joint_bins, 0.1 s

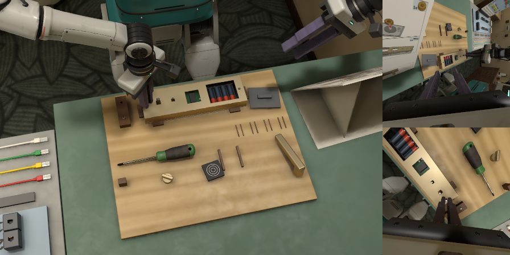R joints 113 29 -119 122 -81 65 40, 350 -105 865, 0 0 -100, 71 -70 -1, 8. L joints 94 91 -88 113 -46 78 20, 349 273 992, 0 -70 -71, 0 -71 70, 43. Torso joints 321. Base. Camera 957 -140 1904, -43 12 -89, 21 98 3

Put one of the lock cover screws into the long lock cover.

128 128 128 128 128 128 128 1 128 128 128 128 128 128 128 85 128 128 128 128
